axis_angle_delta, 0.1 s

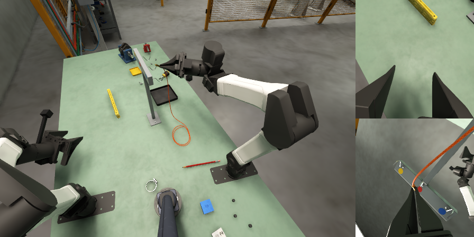R 435 -72 309, 33 94 7, -66 28 -70, 4. L 323 346 112, 55 -28 -79, -53 -85 -7, 75. Head -13 52. Camera -87 -17 638, 60 -14 -79, -22 -98 0

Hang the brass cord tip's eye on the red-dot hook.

right position: -0.1 0.2 -0.3; rotation: -0.33 0.92 -0.21 0.1; gripper: 0.0
